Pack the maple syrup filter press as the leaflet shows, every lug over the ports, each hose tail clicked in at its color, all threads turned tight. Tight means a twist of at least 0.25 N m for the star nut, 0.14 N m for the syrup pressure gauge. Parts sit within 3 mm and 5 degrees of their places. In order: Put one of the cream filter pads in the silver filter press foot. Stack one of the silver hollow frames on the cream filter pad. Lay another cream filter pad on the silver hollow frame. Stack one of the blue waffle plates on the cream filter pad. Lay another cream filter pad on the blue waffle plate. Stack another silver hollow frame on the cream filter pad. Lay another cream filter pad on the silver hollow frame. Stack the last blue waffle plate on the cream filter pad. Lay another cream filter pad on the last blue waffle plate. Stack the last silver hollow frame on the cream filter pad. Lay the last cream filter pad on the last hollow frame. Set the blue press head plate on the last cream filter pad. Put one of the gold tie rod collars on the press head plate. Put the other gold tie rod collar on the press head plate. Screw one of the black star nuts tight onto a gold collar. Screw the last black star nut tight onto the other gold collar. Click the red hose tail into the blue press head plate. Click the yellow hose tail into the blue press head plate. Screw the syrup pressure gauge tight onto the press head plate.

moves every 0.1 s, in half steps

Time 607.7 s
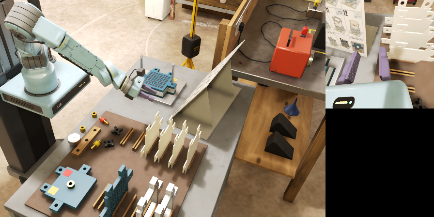C542 R501696481589539477480487403042e398620480

R471524438509528466500
R475520449506524472500e478576431
R486514466504516481500e482564448
R493508481503510489500e491540470
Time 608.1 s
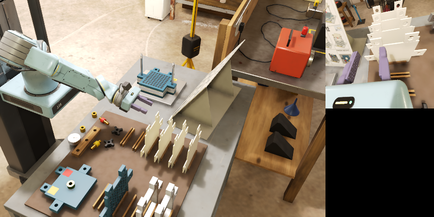C542 R496700470590522463462499407042e393635465

hold
hold
hold
hold
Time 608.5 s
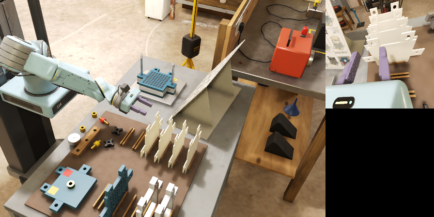C542 R495701469590521461460500408042e392637464

R513508494
R529516489
R532518487
R526512489
